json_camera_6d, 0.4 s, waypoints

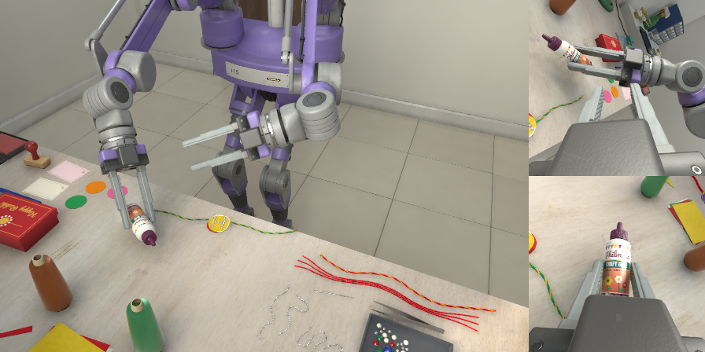R -235 81 769, 27 96 -6, -81 19 -55, 34. L -130 -40 758, -95 28 14, -31 -93 -21, 35. Camera 598, 1 -79 -61
{"right": {"position": [-0.235, 0.081, 0.769], "rotation": [0.518, -0.197, -0.832, -0.813, 0.190, -0.551], "gripper": 0.034}, "left": {"position": [-0.130, -0.040, 0.758], "rotation": [-0.071, 0.241, -0.968, -0.307, -0.929, -0.209], "gripper": 0.035}}

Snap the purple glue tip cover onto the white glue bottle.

{"right": {"position": [-0.234, 0.113, 0.778], "rotation": [0.511, -0.140, -0.848, -0.836, 0.151, -0.528], "gripper": 0.024}, "left": {"position": [-0.130, -0.040, 0.758], "rotation": [-0.072, 0.241, -0.968, -0.305, -0.929, -0.208], "gripper": 0.035}}
